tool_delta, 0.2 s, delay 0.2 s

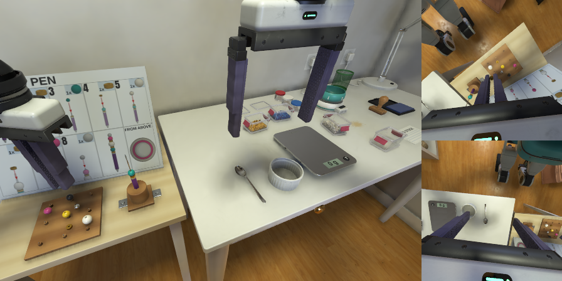R 103 174 280, 0 100 0, -95 0 -32, 128. L -290 291 249, 0 100 0, -99 0 14, 11. Base. Camera 1196, 0 61 79, 100 0 0

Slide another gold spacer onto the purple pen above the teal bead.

R500500500500500500500 L451440452500500500497 B500500500
